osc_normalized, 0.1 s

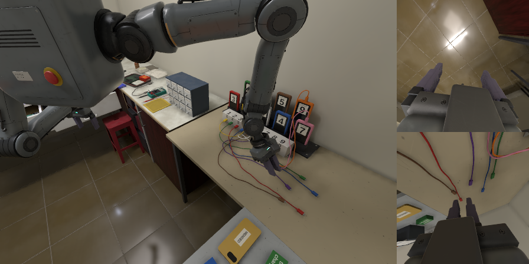R 45 -677 105, -23 -49 -84, 68 -70 22, 18. L 247 305 85, 0 0 -100, 0 -100 0, 94. Base. Camera -455 -503 672, 76 18 -62, 19 -98 -5

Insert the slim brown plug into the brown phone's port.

[-0.041, 0.009, -0.043, -0.014, 0.097, 0.070, 0.61, 0.000, 0.000, 0.000, 0.000, 0.000, 0.000, -1.00, 0.000, 0.000, 0.000]
